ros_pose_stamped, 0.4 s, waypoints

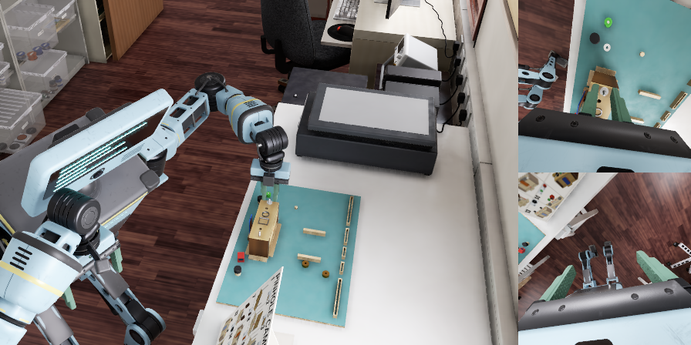R 340 -133 333, 0 0 -100, 0 -100 0, 110. L 321 497 115, 0 0 -100, 88 48 0, 22. Base. Camera 1047 -508 1257, -46 61 -65, 79 62 1
right_pose: {position: {x: 0.3399, y: -0.1331, z: 0.3332}, orientation: {x: -1.000, y: 0.000, z: 0.000, w: 0.000}}
right_gripper: {position: 0.1100}
left_pose: {position: {x: 0.3209, y: 0.4966, z: 0.1152}, orientation: {x: 0.510, y: 0.860, z: 0.000, w: 0.000}}
left_gripper: {position: 0.0223}
base: {forward: 0.0000, left: 0.0000, turn_left: 0.000}

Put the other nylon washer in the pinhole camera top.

right_pose: {position: {x: 0.3397, y: -0.1332, z: 0.3333}, orientation: {x: -1.000, y: 0.000, z: 0.000, w: 0.000}}
left_pose: {position: {x: 0.2936, y: 0.5334, z: 0.1081}, orientation: {x: 0.319, y: 0.948, z: -0.001, w: 0.000}}
left_gripper: {position: 0.0295}
